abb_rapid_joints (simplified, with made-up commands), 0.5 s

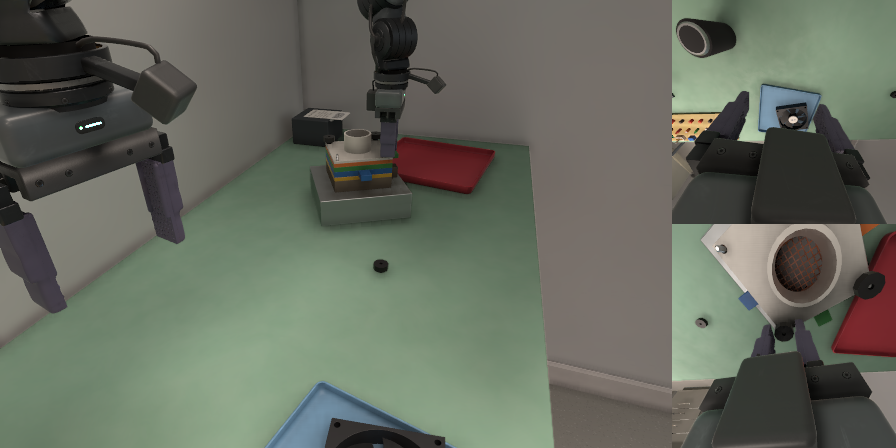R joints 68 53 -104 120 -68 -26 134, 316 -238 150, 0 0 -100, 33 -94 -1, 32. L joints -59 87 42 139 -80 -14 135, 251 390 269, 0 0 -100, 0 -100 0, 94. Torso joints 744. Base. Camera -49 531 453, 47 -73 -50, -84 -54 -2
T_ROB_R: MoveAbsJ [68.2,53.1,-104.0,120.4,-68.2,-26.5,134.4], v10, fine, tool0;
T_ROB_R: g_MoveTo 31.7;
T_ROB_L: MoveAbsJ [-58.8,86.6,42.2,138.6,-80.2,-13.6,134.9], v10, fine, tool0;
T_ROB_L: g_MoveTo 94.0;
Set_torso [744.4];
Set_base [0.0,0.0,0.0];

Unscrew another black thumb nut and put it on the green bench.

T_ROB_R: MoveAbsJ [68.4,53.1,-104.2,120.4,-68.1,-26.4,131.2], v10, fine, tool0;
T_ROB_R: g_MoveTo 19.7;
